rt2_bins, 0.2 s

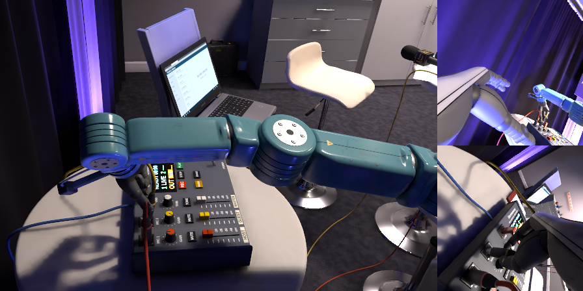R 565 -469 1015, -35 15 -92, -21 -97 -7, 7, tips 12 29 124, 16 57 126, 7 45 62. L 409 75 1128, 0 -99 -13, -91 6 -40, 96, tips 15 12 123, 21 -106 124, 4 -106 125. Camera 688 124 1533, -34 -77 -54, -93 36 8

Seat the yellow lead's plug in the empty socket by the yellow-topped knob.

0 126 128 127 128 128 128 255 128 128 128 128 128 128 128 128 128 128 128 128 128 128 128 0 128 128 128 128 128 128 128 128 128
